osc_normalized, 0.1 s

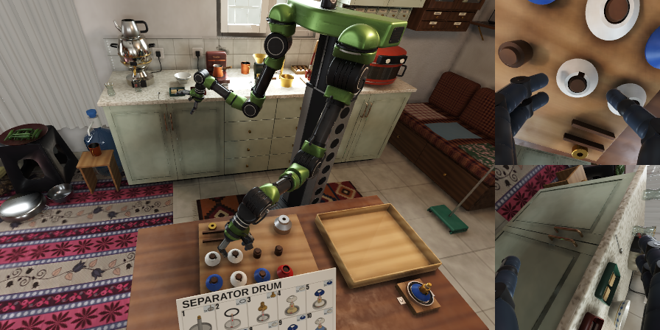R 445 -649 151, 50 -60 -62, 40 -47 79, 126, tips 0 -75 146, 12 74 147, -12 74 147. L 636 390 70, 1 0 -100, 100 -2 1, 64, tips 0 41 145, 12 -40 147, -12 -40 147. Base. Camera 904 835 902, -42 -65 -64, -86 51 6

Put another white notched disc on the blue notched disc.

[0.000, 0.000, 0.000, 0.000, 0.000, 0.000, -1.00, 0.000, 0.000, 0.000, 0.000, 0.000, 0.000, 0.000, 0.000, 0.000, 0.002, -0.006, -0.056, 0.000, 0.000, 0.000, -0.03, 0.000, 0.000, 0.000, 0.000, 0.000, 0.000, 0.000, 0.000, 0.000, 0.000, 0.000, 0.000]
